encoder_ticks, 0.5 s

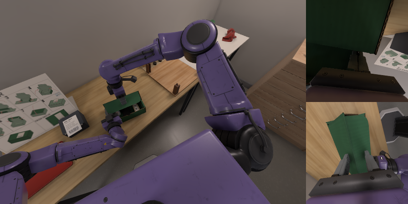R joints 115 14 56 90 -41 -77 -6, 502 -33 176, -1 0 -100, -100 0 1, 46. L joints 67 29 65 111 -164 -113 153, 514 71 105, 98 5 -18, -5 100 -2, 6. Torso joints 772. Base. Camera 111 -31 694, 48 -24 -84, -45 -89 0
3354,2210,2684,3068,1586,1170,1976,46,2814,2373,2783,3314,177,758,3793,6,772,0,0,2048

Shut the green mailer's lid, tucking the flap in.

3387,2208,2641,3160,1365,1311,2077,25,2816,2372,2784,3314,182,762,3787,0,772,0,0,2048
